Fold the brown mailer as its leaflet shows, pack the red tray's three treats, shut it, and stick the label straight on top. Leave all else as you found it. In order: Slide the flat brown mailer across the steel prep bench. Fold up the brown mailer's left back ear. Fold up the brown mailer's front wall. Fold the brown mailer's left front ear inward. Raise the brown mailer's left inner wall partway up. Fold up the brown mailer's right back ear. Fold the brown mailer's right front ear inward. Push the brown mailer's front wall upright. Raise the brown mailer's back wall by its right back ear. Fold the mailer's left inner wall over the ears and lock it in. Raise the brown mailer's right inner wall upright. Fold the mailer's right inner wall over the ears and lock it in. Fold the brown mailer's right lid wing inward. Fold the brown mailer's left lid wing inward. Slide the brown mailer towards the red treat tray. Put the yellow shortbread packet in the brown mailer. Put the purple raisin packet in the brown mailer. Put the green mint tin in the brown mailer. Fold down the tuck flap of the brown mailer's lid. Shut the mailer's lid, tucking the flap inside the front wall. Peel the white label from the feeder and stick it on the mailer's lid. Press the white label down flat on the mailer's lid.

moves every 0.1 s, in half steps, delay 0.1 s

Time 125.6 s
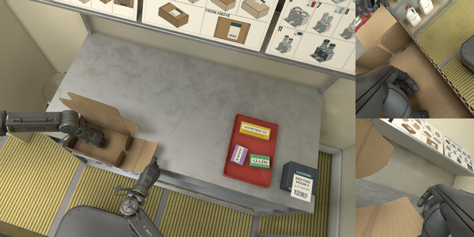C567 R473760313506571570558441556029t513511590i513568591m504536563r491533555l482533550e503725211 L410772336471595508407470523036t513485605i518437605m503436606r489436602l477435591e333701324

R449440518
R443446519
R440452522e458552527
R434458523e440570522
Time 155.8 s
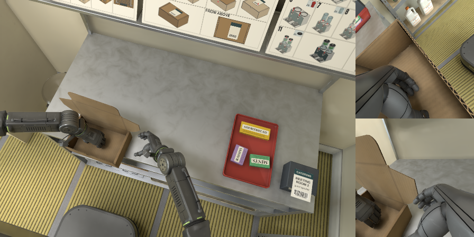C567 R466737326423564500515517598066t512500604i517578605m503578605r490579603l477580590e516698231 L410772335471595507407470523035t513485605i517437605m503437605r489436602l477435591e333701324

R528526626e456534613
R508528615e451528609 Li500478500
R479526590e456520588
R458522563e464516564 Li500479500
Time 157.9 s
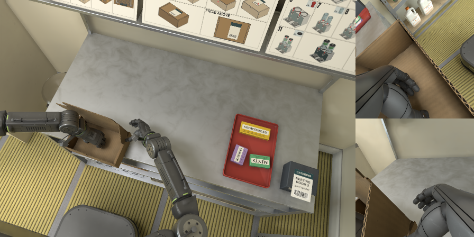C567 R452745341423564501516517597061t511503605i517577605m503577605r490578603l477578590e509705248 L410772335471595507407470523035t513485605i518438606m503437605r489436602l477435591e333701324

R461476529502502513500t502510500i500495500m500495500r500489499l500496500 Li500477498
R470476530502504513500t502503500i500496500m500495500r500495499l500497500
R477476530502502511500t502503500r500496500l500497500
R480476531502502506500t502503500l500497500
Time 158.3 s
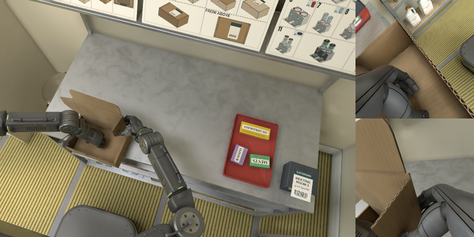C567 R445742345419559502515517597042t510512605i517565605m503566605r490565602l477569592e507705253 L410772335471595507407470523035t513485605i518437605m503437605r489436602l477435591e333701324

R484480533t503507500i500497500m501500500r500495500l500495500
R488484528t503507499
R491492518t503509499i500496500m500498500r500495500l500495500
Rt503502500i500501500m500499500r500503500l500503500
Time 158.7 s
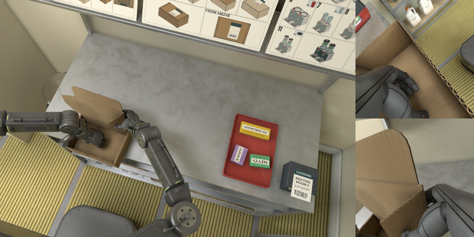C567 R442738350418557503515517597036t510514604i517562605m504564605r490561602l477563592e505705257 L410772335471595507407470523035t513485605i518437605m503437605r489436602l477435591e333701324

hold
Rt502499500i500496500m500496500r500495500l500496500 Li501478500
Rt502500500i500495500m500495500r500495500l500497500
Rm500495500r500495500l500496500
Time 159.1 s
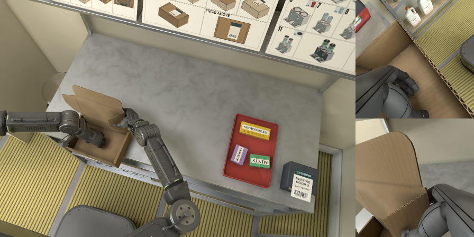C567 R442738351418557503516517597035t511514604i517561605m504562605r490562602l477563592e504705258 L410772335471595507407470523035t513485605i518437605m503437605r489436602l477435591e333701324

Ri500495500m500495500r500495500l500495500
Rm500495500r500495500
Ri500495500m500495500r500495500l500494500
Ri501500500m500495500r500495500l501494500
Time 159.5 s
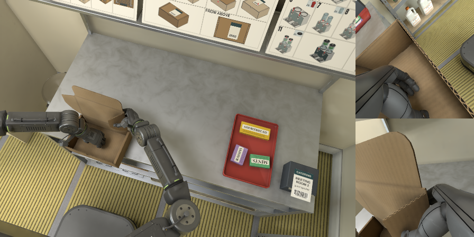C567 R442738351418557503516517597029t511513604i517555605m504555605r490554602l476557592e504705258 L410772336471595507407470523035t513485605i518437606m503437605r489436602l477435591e333701324

Rm500495500r500495500l501493500
Rt502508499i500497499m500499499r500496500 Li500478499
Rt503521496i499490497m500497498r500498499
Rt504532491i499484495m500494497r500496498
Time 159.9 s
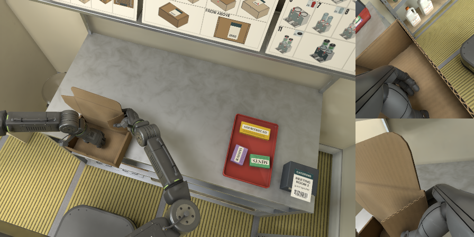C567 R442738351418557503516517597027t511513604i518554605m504551605r490549603l477549592e504705258 L410772336471595507407470523035t513485605i518437606m503437605r489436602l477435591e333701324

Rt503530490i499485494m500493497r501494498
Rt502521492i499483493m500492497r500497499
Rt501515494i499483493m500492497l500496500
Rt500510497i499487495m500494499
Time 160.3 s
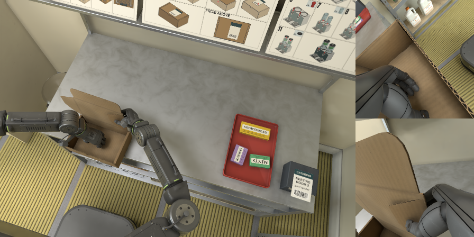C567 R441738351418557503516517597004t513530602i518546604m503547603r490546601l477548592e504705258 L410772335471596507407470523035t513485605i518437605m503437605r489436602l477435591e333701324

Rt500513495m501496499
Rt500518493i497488495
Rt500513495i498490496
Rt500516494i498487495m500494498l500496500
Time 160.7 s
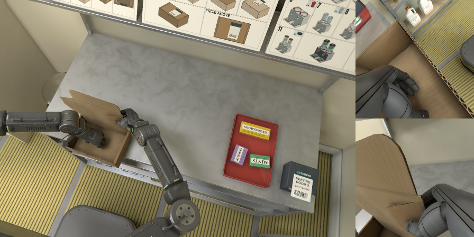C567 R441738351418557503516517597004t513528603i517544604m504545604r489545601l477544592e504705258 L410772335471595507407470523035t513485605i518437605m503437605r489436602l477435591e333701324

Ri499486494m500493498
hold
Rt501520492i501485493m500493497 Li500478498
Rt500518493i499487494l500498499
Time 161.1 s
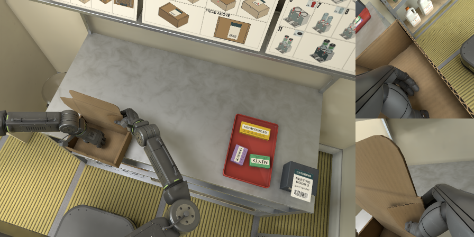C567 R441737351418557503516517597003t512527603i518543605m504543605r490545601l477541592e504705258 L410772335471595507407470523035t513485605i518437605m503437605r489436602l477435591e333701324

hold
Rt500518494i498488495
hold
Rt500524491i495489495l501500500 Li501478500
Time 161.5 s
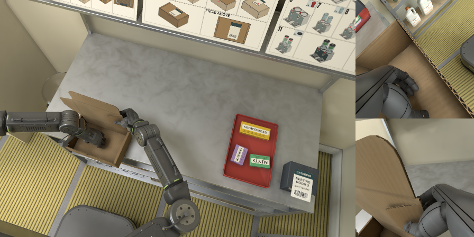C567 R442738351418557503516517597003t512526604i522541604m503542604r490545601l477540592e504705258 L410772335471595507407470523035t513485605i518436604m503437605r489436602l477435591e333701324

Rt501527489i494488494m501494497r500499500
Rt501530486i495486492m501493496
Rt500521492i497488494m501494497 Li501479500
Rt500519493
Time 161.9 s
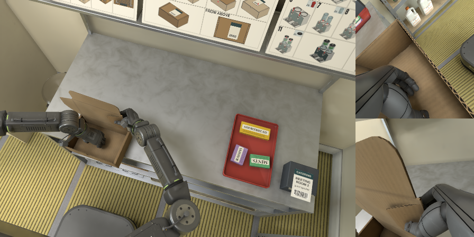C567 R441737351418557503516517597003t512527604i518542605m502543604r490544601l477540592e504705258 L410772336471595507407470523036t513485605i518436605m503437605r489436602l477435591e333701324

Rt501522491i499487493m502493496l501499499
Rt501518494i501488495m501494497 Li500480500
Rt500506498i500496499m500498499l501500500
R500500500t499500500i496501500m499501500r500501500l499501501
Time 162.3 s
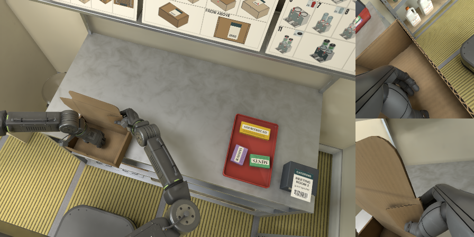C567 R442738351418557503516517597003t512526604i521541605m504542604r490544601l478540591e504705258 L410772336471595507407470523035t513485605i518437605m503436605r489436602l477435591e333701324

Rt499499500i496502500m499502500r500502500l499502501
Rt499499500i499502500m499502500r500503500l500503500
Rt499499500i499503500m499503500r500503500l500503500
Rt500497499i499510500m500507500r500507501l500507500 Li501479499
